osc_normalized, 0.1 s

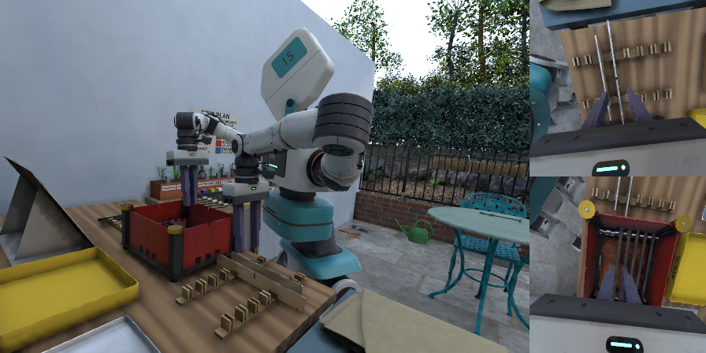R 413 -31 167, -6 12 -99, 87 49 0, 16. L 288 205 108, -5 9 -99, 88 48 0, 45. Base. Camera 500 822 387, -37 -92 -14, -93 36 7

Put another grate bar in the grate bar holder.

[-0.001, 0.004, 0.000, 0.001, 0.001, 0.006, 0.76, 0.000, 0.000, 0.000, 0.000, 0.000, 0.000, 0.30, 0.000, 0.000, 0.000]
